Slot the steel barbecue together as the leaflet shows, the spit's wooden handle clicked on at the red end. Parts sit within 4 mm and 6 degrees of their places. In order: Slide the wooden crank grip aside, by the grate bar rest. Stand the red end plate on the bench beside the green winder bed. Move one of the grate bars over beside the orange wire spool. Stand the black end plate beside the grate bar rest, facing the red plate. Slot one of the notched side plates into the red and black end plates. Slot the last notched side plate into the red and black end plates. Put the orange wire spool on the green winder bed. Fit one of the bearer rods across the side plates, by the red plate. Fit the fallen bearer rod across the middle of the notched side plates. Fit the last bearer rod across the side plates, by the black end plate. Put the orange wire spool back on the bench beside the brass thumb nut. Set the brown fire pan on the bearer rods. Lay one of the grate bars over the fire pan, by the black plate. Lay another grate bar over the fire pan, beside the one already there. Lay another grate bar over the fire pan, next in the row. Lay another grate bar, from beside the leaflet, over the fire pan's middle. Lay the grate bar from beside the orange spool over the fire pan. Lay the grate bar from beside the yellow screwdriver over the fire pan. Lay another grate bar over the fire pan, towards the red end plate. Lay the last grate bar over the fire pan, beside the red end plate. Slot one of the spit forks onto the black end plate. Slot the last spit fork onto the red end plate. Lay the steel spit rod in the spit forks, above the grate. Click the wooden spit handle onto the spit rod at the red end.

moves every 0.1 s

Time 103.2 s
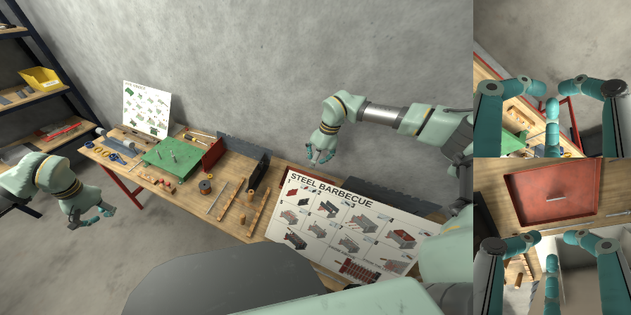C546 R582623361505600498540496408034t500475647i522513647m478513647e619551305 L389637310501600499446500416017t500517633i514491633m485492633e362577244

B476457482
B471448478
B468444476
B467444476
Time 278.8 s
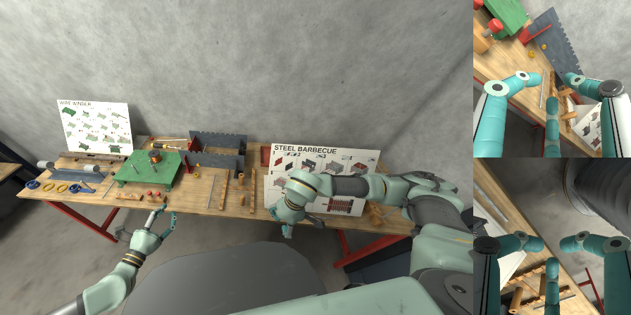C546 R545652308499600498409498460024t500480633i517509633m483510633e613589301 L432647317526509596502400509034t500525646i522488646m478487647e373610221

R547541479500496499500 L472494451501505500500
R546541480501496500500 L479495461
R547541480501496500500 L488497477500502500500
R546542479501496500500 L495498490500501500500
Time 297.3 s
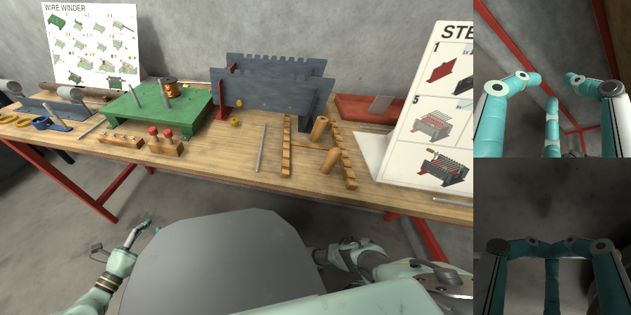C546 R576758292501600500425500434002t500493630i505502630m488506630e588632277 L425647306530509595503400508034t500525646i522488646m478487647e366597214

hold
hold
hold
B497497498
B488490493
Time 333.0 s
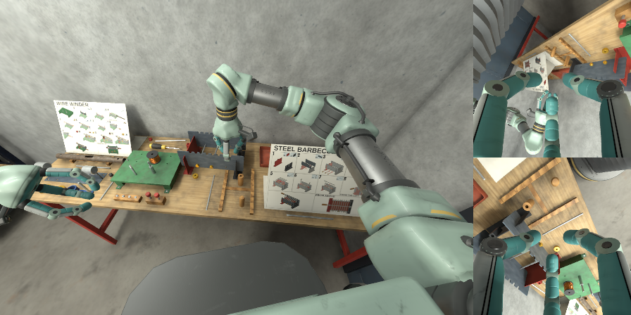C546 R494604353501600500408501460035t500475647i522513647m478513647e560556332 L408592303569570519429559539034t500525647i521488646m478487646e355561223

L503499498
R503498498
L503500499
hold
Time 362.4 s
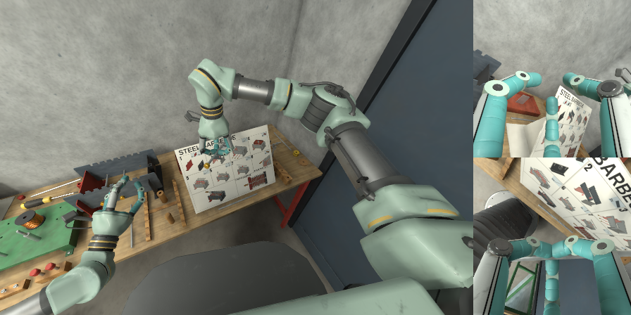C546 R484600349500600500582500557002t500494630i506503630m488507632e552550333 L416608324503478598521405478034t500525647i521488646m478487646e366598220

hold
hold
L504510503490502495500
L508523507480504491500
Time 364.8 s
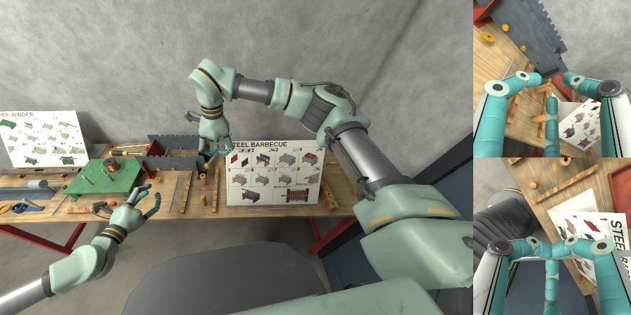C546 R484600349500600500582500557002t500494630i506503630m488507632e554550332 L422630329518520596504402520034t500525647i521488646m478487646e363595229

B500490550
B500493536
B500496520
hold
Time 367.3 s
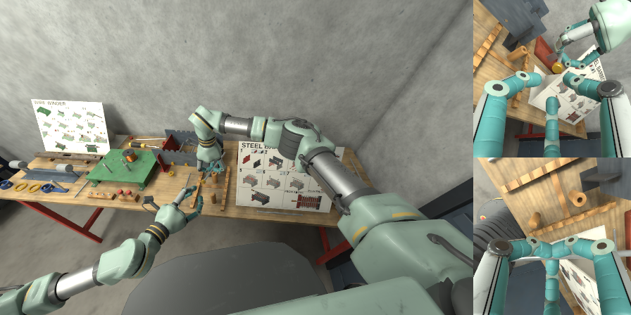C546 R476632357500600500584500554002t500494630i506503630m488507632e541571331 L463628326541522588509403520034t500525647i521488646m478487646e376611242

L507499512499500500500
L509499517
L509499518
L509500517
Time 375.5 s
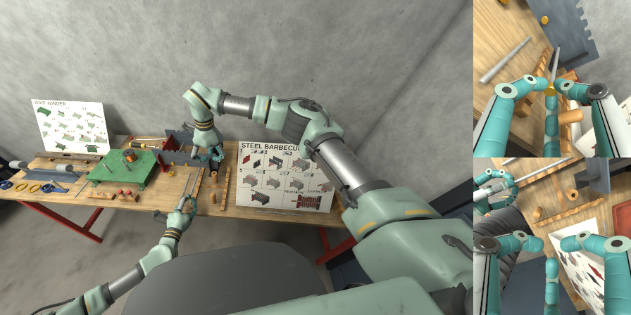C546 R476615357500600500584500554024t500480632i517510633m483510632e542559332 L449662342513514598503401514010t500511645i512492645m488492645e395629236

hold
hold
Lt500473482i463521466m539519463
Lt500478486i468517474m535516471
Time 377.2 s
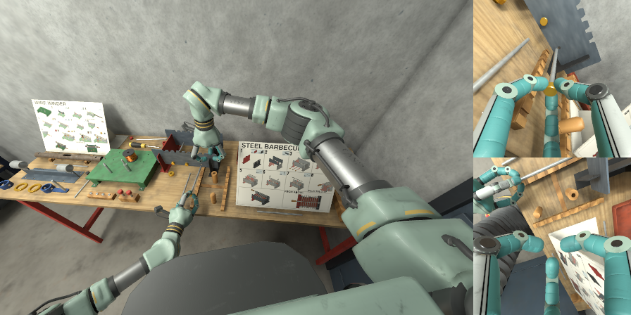C546 R476615358500600500584500554024t500480632i517510633m483510632e542559332 L449662346512514598502401514010t500511645i512493645m488492645e396630240

L500498493
L499498487
L499498482t500475484i465518470m537517468
L499497481t500480488i469515477m532514475
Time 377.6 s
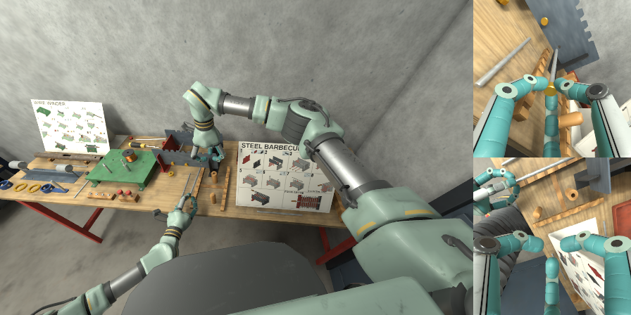C546 R475615357500600500584500554024t500480632i517510633m483510632e542559332 L448661341512514598502401514011t500511645i512493645m488492645e395630236

L499497481
L500497485
L500498491
hold
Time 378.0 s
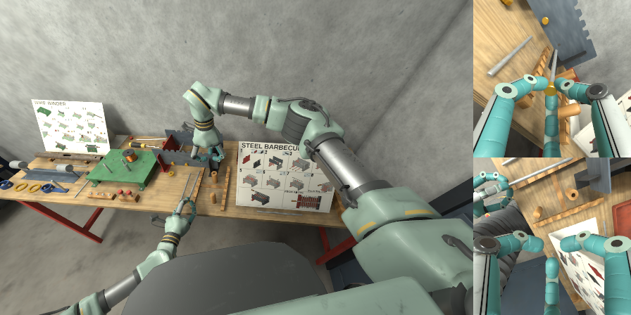C546 R476615357500600500584500554024t500480632i517510633m483510632e542559332 L448661337512514598502401514011t500511646i512493645m488492645e394629233

hold
hold
hold
L502499504502500500500
L503500509503499500500
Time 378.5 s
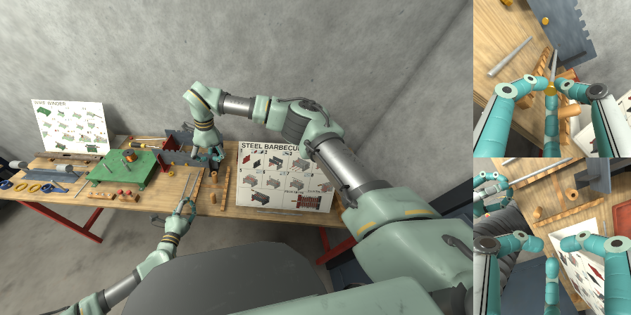C546 R476615357500600500584500554024t500480632i517510633m483510632e542559332 L448661338512513598502401513011t500511646i512493645m488492645e394629233

L503500514504499499500
L503500514504499499500
L503500510
hold
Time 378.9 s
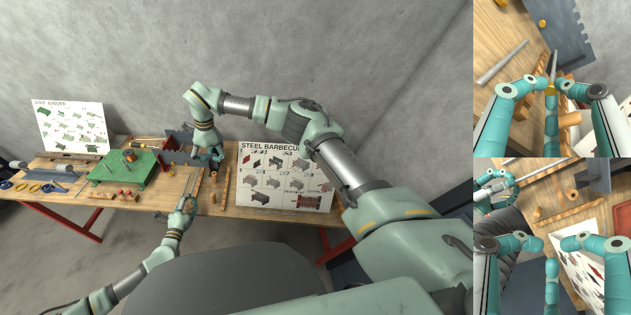C546 R476615357500600500584500554024t500480632i517510633m483510632e542559332 L449662342511509599501400509011t500512646i512493645m488492645e397631235

hold
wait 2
L501498499
hold
L500497500
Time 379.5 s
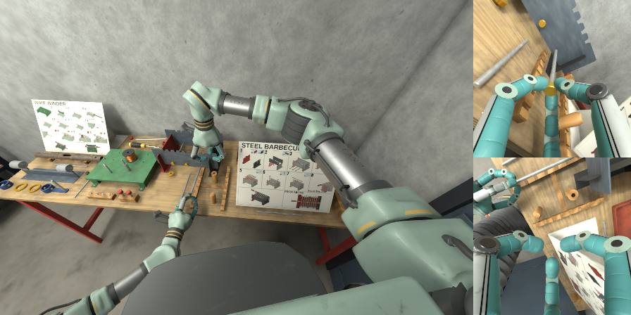C546 R476615357500600500584500554024t500480632i517510633m483510632e542558332 L449662343511509599501400509011t500512646i512493645m488492645e398631236

hold
hold
hold
L501499501501500500500
L502499504
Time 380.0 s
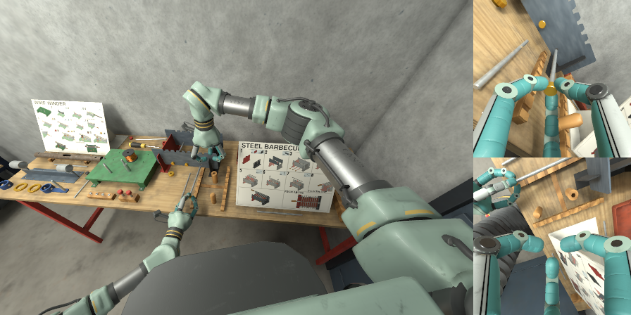C546 R476615357500600500584500554024t500480632i517510633m483510632e542559332 L449662343511509599501400509011t500512646i512493645m488492645e397631236

L503499506502500500500
L503498506
L502498506
L501498505
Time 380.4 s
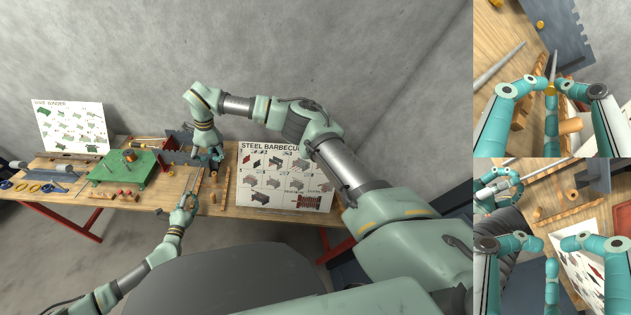C546 R476615357500600500584500554024t500480632i517510633m483510632e542558332 L449662346511507599501400507011t500512646i512493645m488492645e399632237

L501498503t500479487i468514476m532515475
hold
hold
L502498507
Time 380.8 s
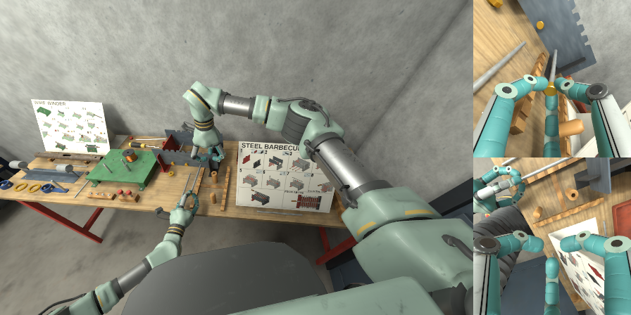C546 R476615357500600500584500554024t500480632i517510633m483510632e542558332 L449662346511507599501400507011t500511646i512492645m488492645e399632238

L503498516
L505498528
L505499534
L505499538
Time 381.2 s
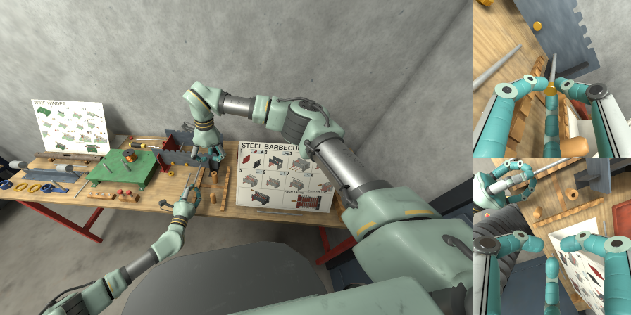C546 R476615357500600500584500554024t500480632i517510633m483510632e542558332 L450662356511507599501400507011t500511646i512492645m488492645e402632244

L506499539
L506498540
L506498539
L505498533
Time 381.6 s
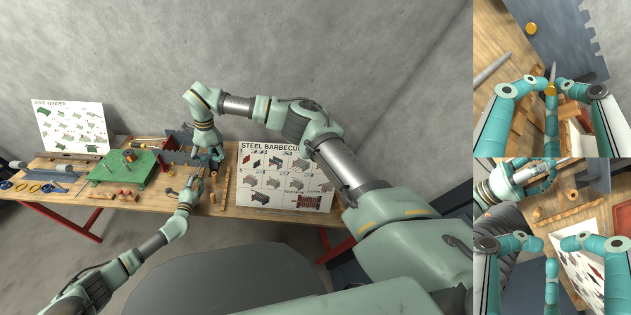C546 R476615357500600500584500554024t500480632i517510633m483510632e542558332 L452662370511507599501400507011t500511646i512492645m488492645e408632255

L504498525
L502498514
hold
hold
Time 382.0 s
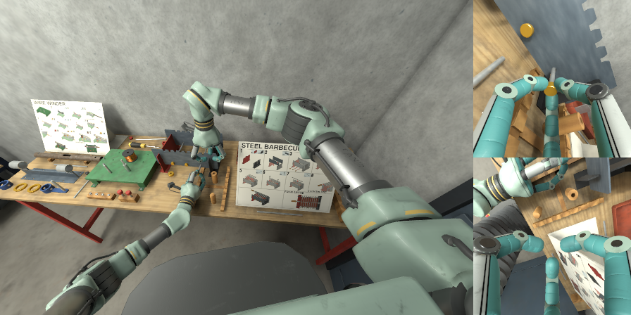C546 R476615357500600500584500554024t500480632i517510633m483510632e542558332 L453662376511507599501400507011t500511646i512492645m488492645e412631261

hold
hold
L501498499
L502498501e501497507
L502497505
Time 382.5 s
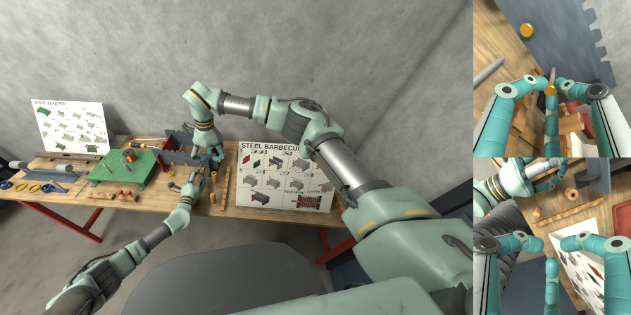C546 R476615357500600500584500554024t500480632i517510633m483510632e542558332 L453662376511507599501400507011t500511646i512492645m488492645e412631261

L502496510
L502497513
L503497515
L503498515
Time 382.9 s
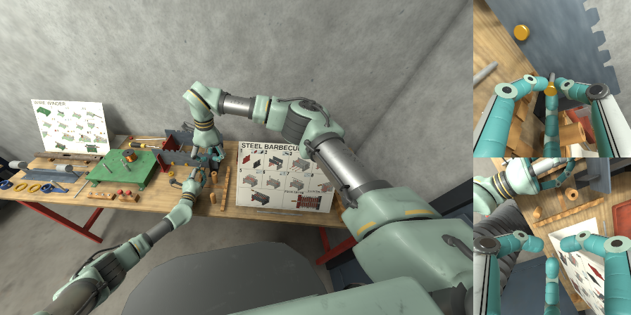C546 R476615357500600500584500554024t500480632i517510633m483510632e542558332 L453661381511507599501400507011t500511646i512492645m488492645e414629265

L503498513
L502498510
L502498508
L502498506
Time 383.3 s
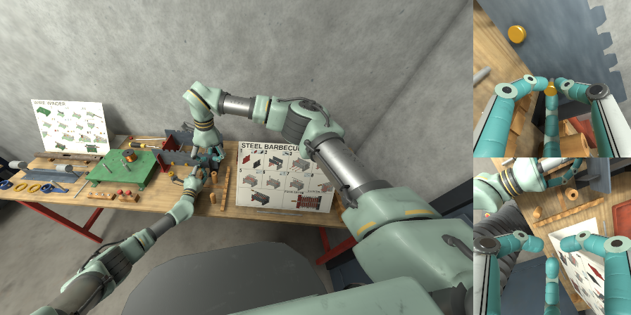C546 R475615357500600500584500554024t500480632i517510633m483510632e542558332 L454662385511507599501400507011t500511646i512492645m488492645e416628269

L502497505
hold
hold
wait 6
Lt500489495i482508490m518508490
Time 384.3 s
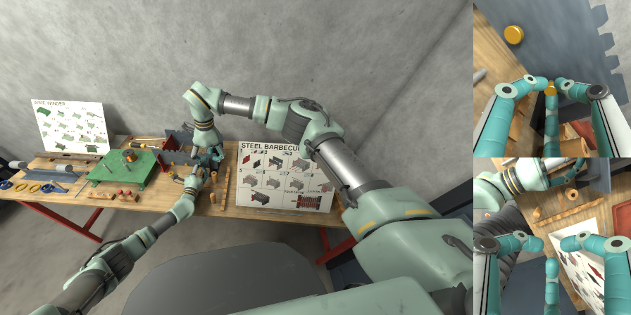C546 R476615357500600500584500554024t500480632i517510633m483510632e542558332 L454661386511507599501400507011t500511646i512492645m488492645e417628270

Lt500501500i499500500m501500500
Lt500501500i501499500m499499500
Lt500502500i502499500m498499500
Lt500503499i502499499m498498499
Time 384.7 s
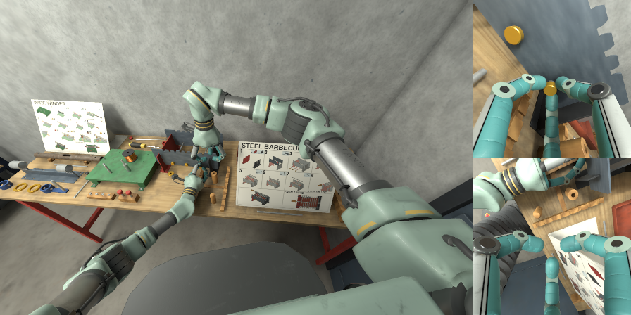C546 R476615357500600500584500554024t500480632i517510633m483510632e542558332 L454661386511507599501400507017t500514646i515491646m485491646e417628270

L501498498t500510500i507496500m494496500
Lt500510500i509495500m492495500
Li506497501m495497501
Li502499501m498499501
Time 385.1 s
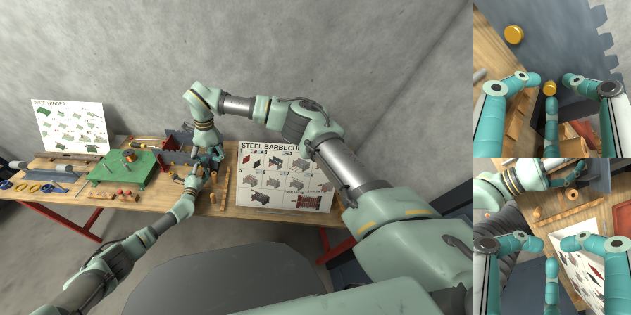C546 R476615357500600500584500554024t500480632i517510633m483510632e542558332 L454661386511507599501400507034t500524646i522487647m478487647e417628270

hold
L500498495m500501500
L499498487
L496497483
L492494484
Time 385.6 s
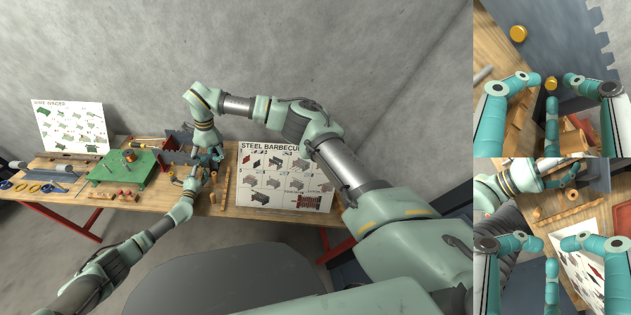C546 R475615357500600500584500554024t500480632i517510633m483510632e542558332 L453661382511507599501400507034t500524646i522487647m478488647e415629267

L488492491
L486491498
L488492504
L493494507
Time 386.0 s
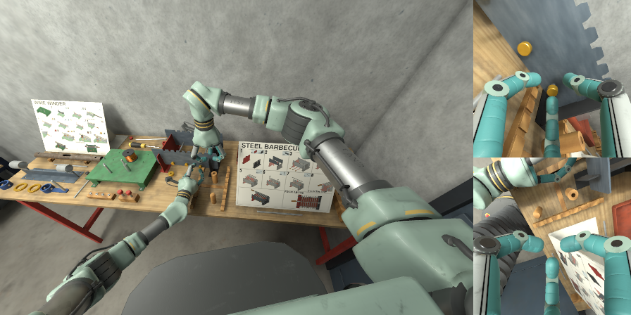C546 R476615357500600500584500554024t500480632i517510633m483510632e542558332 L449659382511507599501400507034t500524646i522487647m478488647e411628266

L499496508
L502498508
L502498506
hold
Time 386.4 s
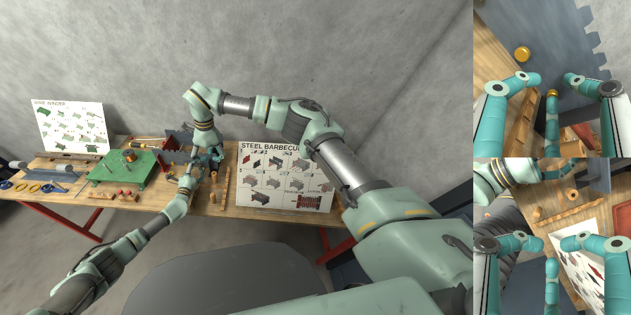C546 R475615357500600500584500554024t500480632i517510633m483510632e542558332 L448659385511507599501400507034t500524646i522487647m479488646e412627268

L501498500
hold
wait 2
R513497494500501500500 L500496492t500505500i504498500m496498500
R526495490500502500500 L499493484t500513500i511494500m489493500
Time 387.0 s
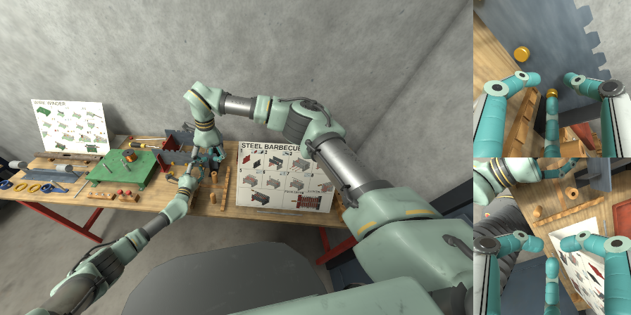C546 R477615356500600500584500554024t500480632i517510633m483510632e543558332 L448659384511507599501400507038t500527646i523486647m477487646e412627268

R544492484500504500500e545504502 L497488471500500501500t500521501i518490500m482489500e480501480
R555490479500504500500 L496481463501500502500t500519500i517491500m483490500e473500474
R562490476500505500500 L492469457504499505500e468497470
R563490476499505500500 L489460456508499507500
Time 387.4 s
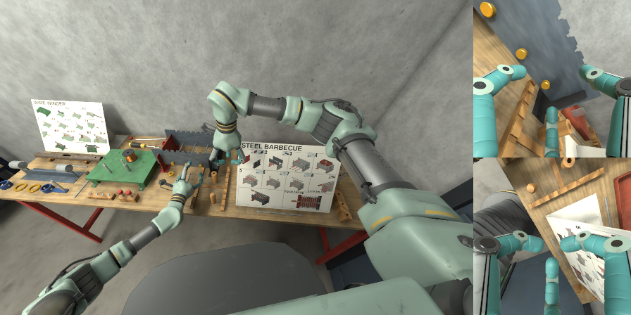C546 R496612350500600501587500549024t500480632i517510633m483510632e561559332 L446652371511506599504400505078t500548646i541477647m460476647e403627259

R563490476499505500500 L486454455511499510500t500501500i502499500m498499500
R563490477499505500500 L484454454514498512500
R563490477500505500500 L483458453517496515500
R562490477500505499500 L482464453521495518500
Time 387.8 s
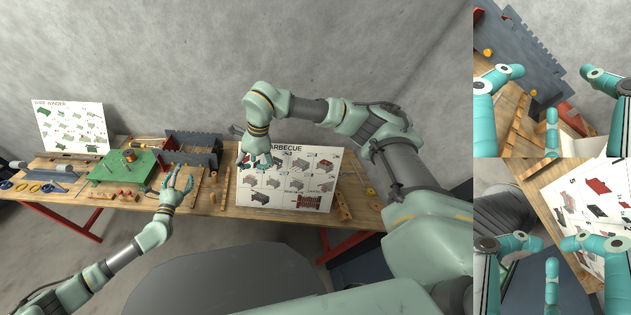C546 R518609342499600501590500544024t500480632i517510633m483510632e584558327 L440636356508490599520403489080t500548646i542476647m459476647e393626245

R562490476499505499500 L483472459523494520500
R562490476499504499500e556498470 L485479466523494522500
R563490477499504500500 L488485475522494523500
R562490477500504500500 L490490481522495524500
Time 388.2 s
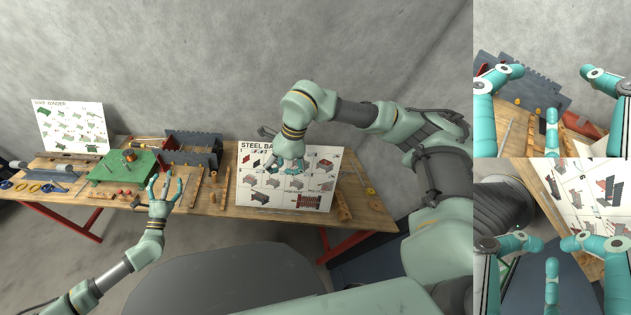C546 R540605334500600500592500539024t500480632i517510633m483510632e604557317 L434628344507466594546417467080t500548646i542476647m459476647e390626236

R562490477500505500500 L492492486521495524500
R562490477500505499500 L493493488521495525500
R562490476499505499500 L495494490520495525500
R560490477499505499500 L495495491520495525500
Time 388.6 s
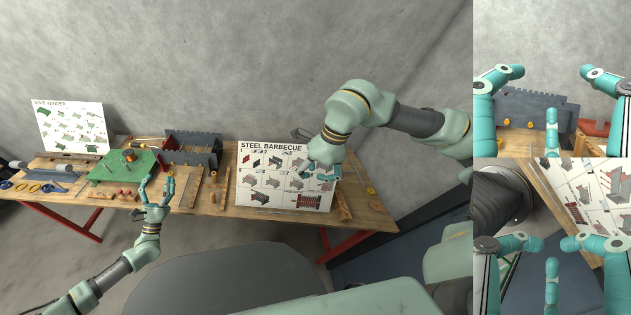C546 R561602326500600501594500533024t500480632i517510633m483510632e623554300 L432626340515447583569445453080t500548646i542476647m459476647e390627235

R552491479499504500500 L495495493520495525500
R541493484500503500500 L494495493520495525500
R524495490 L495495494519494525500
L495495495519494525500
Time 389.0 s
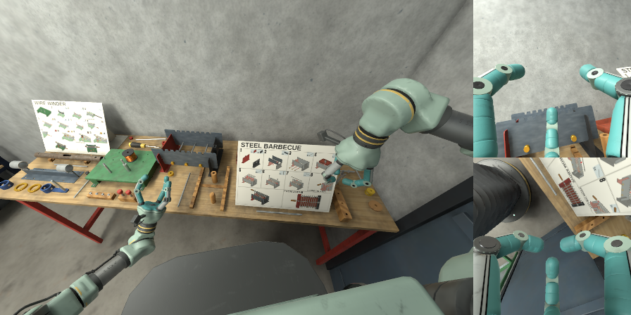C546 R575600321499600501595501530024t500480632i517510633m483510632e633553284 L430624338528435571584481449080t500548646i542476647m459476647e391627239

L495495496519494525500
L494496497519495526500
L495495497518494526500
L495495496518494526500
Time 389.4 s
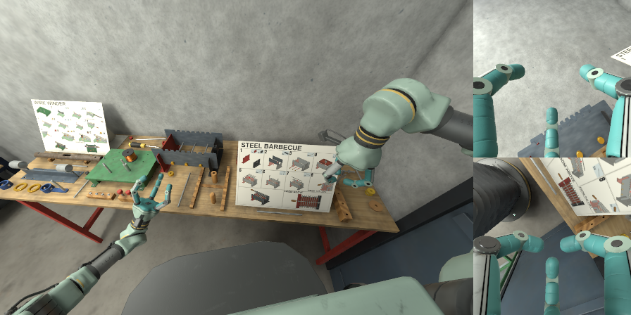C546 R575600321500600500595500530024t500480632i517510633m483510632e634553284 L430623336545432558587520456080t500548646i542476647m459476647e391625243

L496494496518494525500
L496495497519494525500
L496495498520494524500
L496495498520494524500
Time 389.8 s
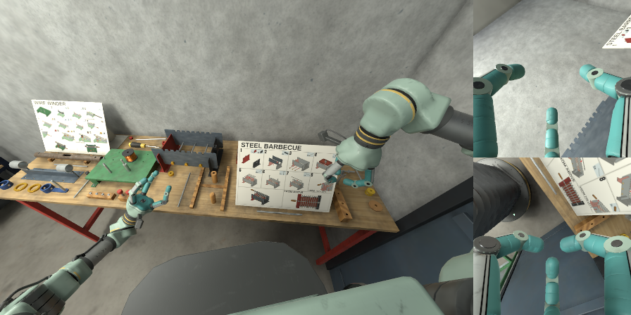C546 R575600321500600500595500530024t500480632i517510633m483510632e634553284 L429621336561435546579554471080t500548646i542476647m459476647e389623248

L496494498520495524500
L497494498520495524500
L497494498521495524500
L497494498522495524500
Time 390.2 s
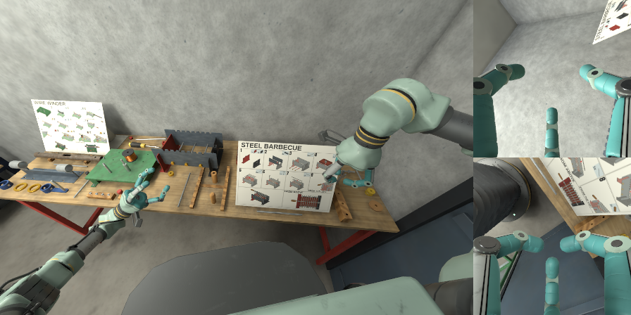C546 R575600321500600500595500530024t500480632i517510633m483510632e634553284 L428620335576446535560579492080t500548646i542476647m459476647e386618252

L497494498522495523500
L497494499522496523500
L497495499522496522500
L497495500523497522500
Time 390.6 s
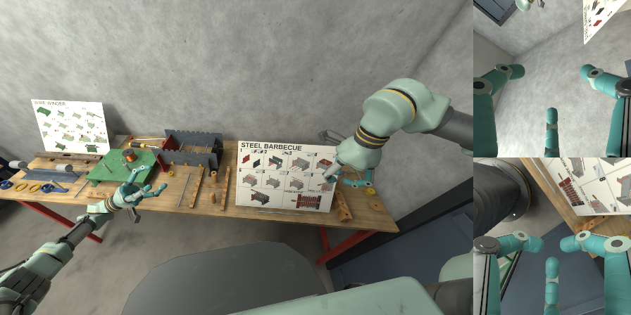C546 R575600321500600500595500530024t500480632i517510633m483510632e634553284 L427619335588460527536591519080t500548646i542476647m459476647e382613255

L497495499523497522500
L498494499523498522500
L498494499523498522500
L498494499524498522500
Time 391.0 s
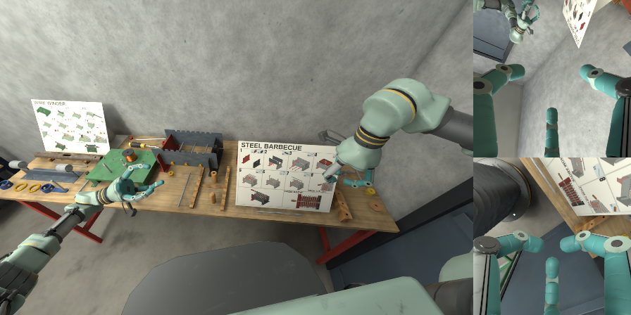C546 R575600321500600500595500530024t500480632i517510633m483510632e634553284 L427618335595478520511588546080t500548646i542476647m459476647e379608256

L498494499524498522500
L498494500524499522500
L499494500524501521500
L499495500524501521500
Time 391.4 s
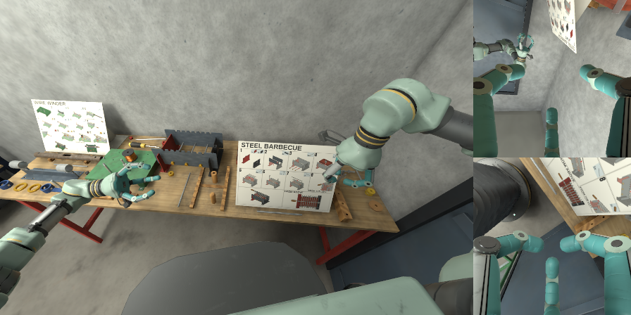C546 R575600321500600500595500530024t500480632i517510633m483510632e634553284 L426617335598498517489571570080t500548646i542476647m459476647e374602256

L499495500524502521500
L498495500522501520500
L499496500516501514500
hold
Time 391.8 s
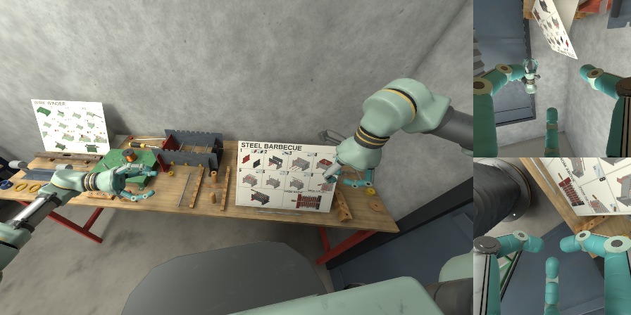C546 R575600321500600500595500530024t500480632i517510633m483510632e634553284 L426617335597515518477548585080t500548646i542476647m459476647e371597255

hold
L500498499
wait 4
R499499499 L500500498
hold
hold
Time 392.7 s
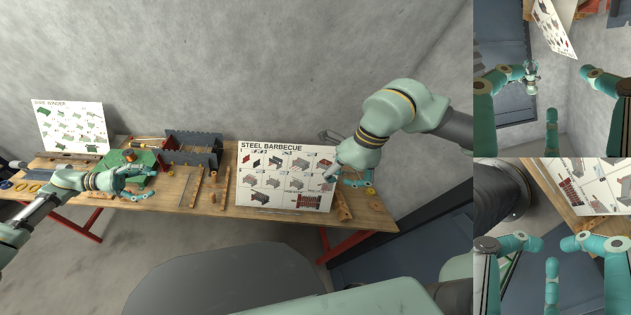C546 R575600321500600500595500530024t500480632i517510633m483510632e634553284 L426617335597515518477548585080t500548646i542476647m459476647e371597255

L501499499
hold
hold
L500497499508501508500
L499496500516502515500
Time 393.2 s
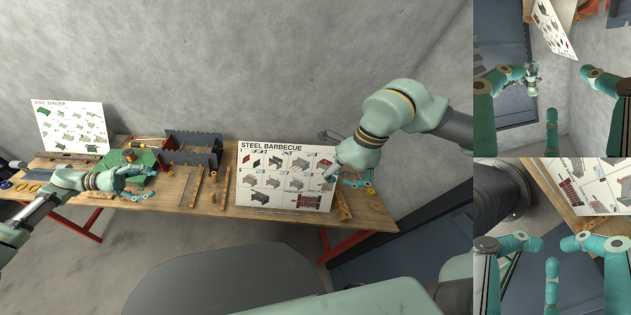C546 R575600321500600500595500530024t500480632i517510633m483510632e634553284 L426617335597518518476543587080t500548646i542476647m459476647e371597255

L498495501522504521500
L498495501523505522500
L499495502523506523500
L499496502522507523500
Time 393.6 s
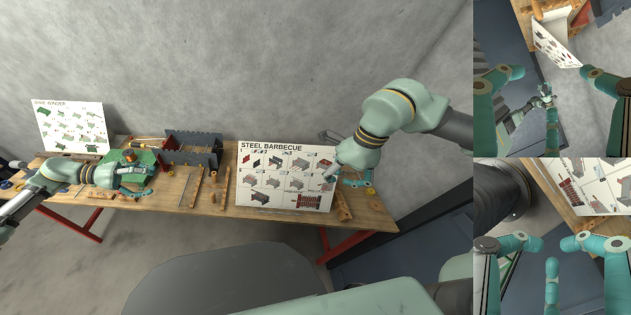C546 R575600321500600500595500530024t500480632i517510633m483510632e634553284 L425616336590538520474510596080t500548646i542476647m459476647e367591254

L499496503521508523500
L499496502521508523500
L499496503520508523500
L499496503519509523500
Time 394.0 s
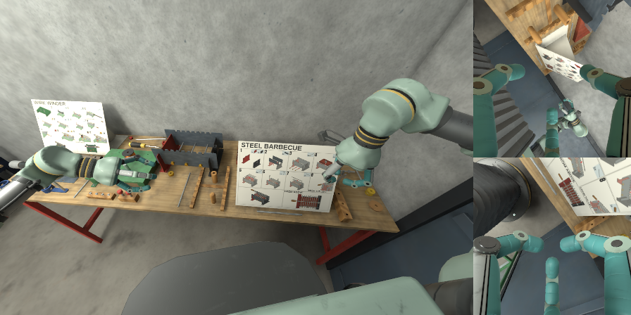C546 R575600321500600500595500530024t500480632i517510633m483510632e634553284 L424616338579557524485479597080t500548646i542476647m459476647e365586254

L498497505517510525500
L498498506515512526500
L498498507513512527500
L499499508510513527500
